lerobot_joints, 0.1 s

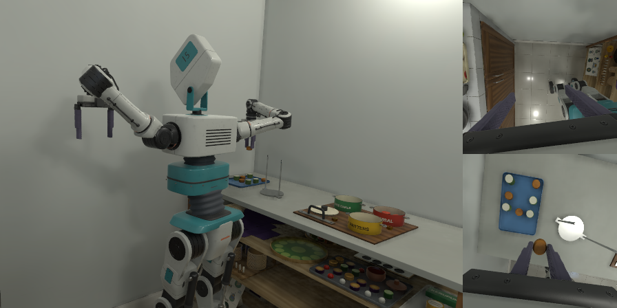R joints 67 123 -53 102 -74 104 82, 187 -603 272, 0 0 -100, -99 13 0, 35. L joints -1 127 26 110 133 -96 32, 331 340 361, 0 0 -100, 0 -100 0, 128. Torso joints 397. Base. Camera -981 1098 527, 60 -78 -15, -79 -61 6
{"right_j1.pos": 66.9, "right_j2.pos": 123.2, "right_j3.pos": -53.0, "right_j4.pos": 102.4, "right_j5.pos": -73.9, "right_j6.pos": 103.7, "right_j7.pos": 82.4, "right_grip.pos": 27, "left_j1.pos": -0.9, "left_j2.pos": 126.7, "left_j3.pos": 26.2, "left_j4.pos": 110.3, "left_j5.pos": 133.1, "left_j6.pos": -96.4, "left_j7.pos": 31.9, "left_grip.pos": 100, "t1.pos": 396.9, "forward.pos": 0.0, "left.pos": 0.0, "turn_left.pos": 0.0}

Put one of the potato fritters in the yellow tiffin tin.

{"right_j1.pos": 67.0, "right_j2.pos": 123.4, "right_j3.pos": -53.1, "right_j4.pos": 102.4, "right_j5.pos": -73.9, "right_j6.pos": 103.7, "right_j7.pos": 82.2, "right_grip.pos": 27, "left_j1.pos": -0.8, "left_j2.pos": 126.8, "left_j3.pos": 26.2, "left_j4.pos": 110.3, "left_j5.pos": 133.1, "left_j6.pos": -96.4, "left_j7.pos": 32.0, "left_grip.pos": 100, "t1.pos": 396.9, "forward.pos": -10.9, "left.pos": 0.1, "turn_left.pos": -2.9}
